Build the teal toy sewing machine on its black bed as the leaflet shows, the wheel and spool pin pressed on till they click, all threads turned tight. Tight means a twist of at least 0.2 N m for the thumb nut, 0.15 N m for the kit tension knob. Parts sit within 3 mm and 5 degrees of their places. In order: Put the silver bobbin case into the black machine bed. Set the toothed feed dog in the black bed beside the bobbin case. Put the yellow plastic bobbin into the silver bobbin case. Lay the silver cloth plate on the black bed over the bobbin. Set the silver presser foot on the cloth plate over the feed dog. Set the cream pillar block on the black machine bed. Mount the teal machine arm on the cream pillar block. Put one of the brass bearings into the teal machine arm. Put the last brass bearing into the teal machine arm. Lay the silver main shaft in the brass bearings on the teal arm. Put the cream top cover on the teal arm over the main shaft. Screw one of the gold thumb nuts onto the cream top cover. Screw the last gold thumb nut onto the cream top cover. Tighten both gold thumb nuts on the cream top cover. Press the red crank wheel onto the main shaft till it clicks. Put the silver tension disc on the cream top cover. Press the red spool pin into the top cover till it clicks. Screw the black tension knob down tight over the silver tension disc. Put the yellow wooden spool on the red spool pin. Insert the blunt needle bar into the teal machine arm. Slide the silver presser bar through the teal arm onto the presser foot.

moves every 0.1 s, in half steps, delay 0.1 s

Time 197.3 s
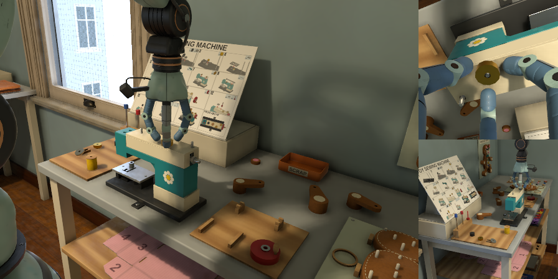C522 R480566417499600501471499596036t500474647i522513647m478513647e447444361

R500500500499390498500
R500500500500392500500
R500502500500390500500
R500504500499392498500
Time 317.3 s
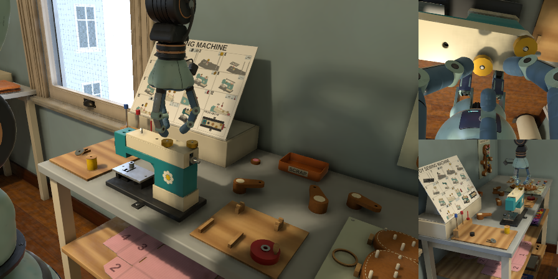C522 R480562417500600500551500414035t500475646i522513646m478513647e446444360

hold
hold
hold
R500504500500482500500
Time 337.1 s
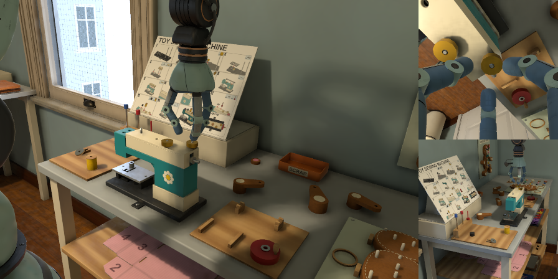C522 R494563417499600500597501477035t500474647i522513646m478513647e452446363

R500506500
hold
hold
R500508500
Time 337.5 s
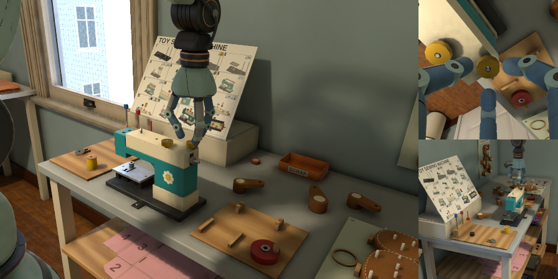C522 R494564417500600500597500477035t500474647i522513646m478513647e452446363

R498516501
R498518501
R498516501
hold
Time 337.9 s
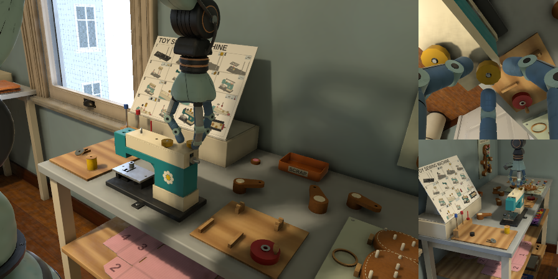C522 R493567417500600500597500477035t500474647i522513646m478513647e453447365

R500502500
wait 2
Rt500506500i497498501m505497500
hold
Rt500506500i496498500m505497500
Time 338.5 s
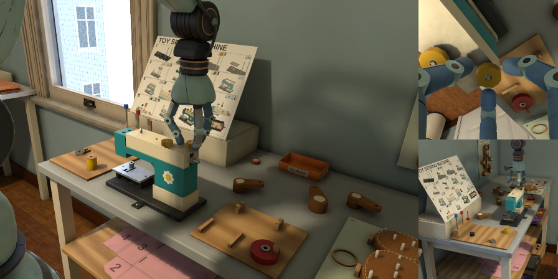C522 R493567417500600500597500477031t500477647i521512647m480512647e453447365

Rt500504500i495497500m504498500
Rt500510496i488493494m512493494
Rt500517491i479488487m522487486
Ri481489488m520488487
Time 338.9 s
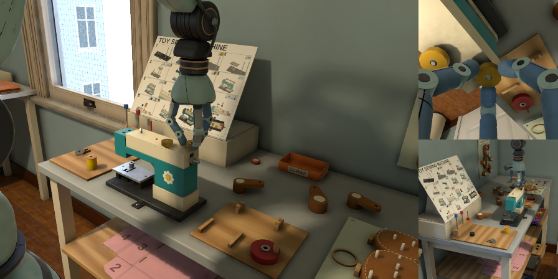C522 R493567417500600500597500477021t500482646i516509646m484509647e453447365

R501500502t500513494i484491491m517491490
Ri484490491
R503500500t500514493i482489489m520490489
R506502500500504500500t500516491i480488487m522489487
R507502499500510500500t500518490i478487486m524488485
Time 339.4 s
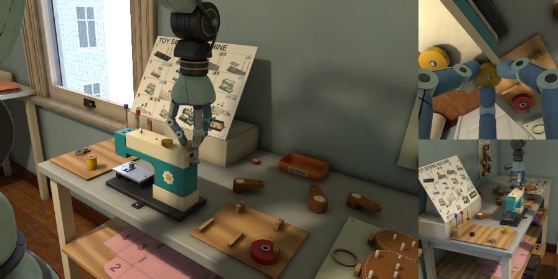C522 R494568417500600500597500476020t500482646i516509645m484508646e454448365

R507500499500516500500t500520489i477487485m525488484
R507500499500524500500t500523487i474486482m527487482
R506500500500528500500i473487481m527486481
R506500500502530499500i472488482m526486482
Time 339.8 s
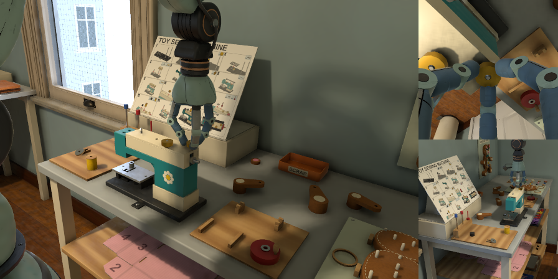C522 R494568416499600500592501461019t500482646i517506645m486509645e454448365

R506500500500532497500m525485482
R507500499499532498500m524485483
R507500499500524500500
Ri471490482m522485483
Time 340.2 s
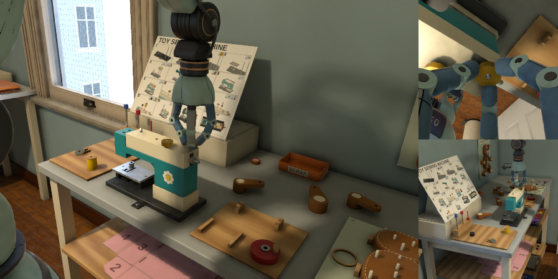C522 R494568416499600500582501443019t500482646i518506645m487509645e454447365

hold
hold
R507500499499510498500i470491482m522484484
R507500499499520498500
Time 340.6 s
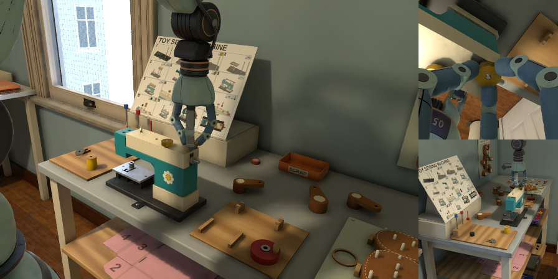C522 R494568416499600500579500439019t500481646i518506645m487508645e454447365

R507500499500522500500
R506500498502522499500
R506500498500522497500
R506500498499522498500i470492482m521484484
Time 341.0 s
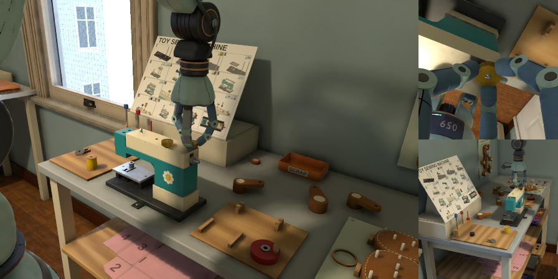C522 R493568416500600500571500429019t500482646i518506645m487508645e453447365

R507500499500514500500
hold
hold
R506500498500510500500
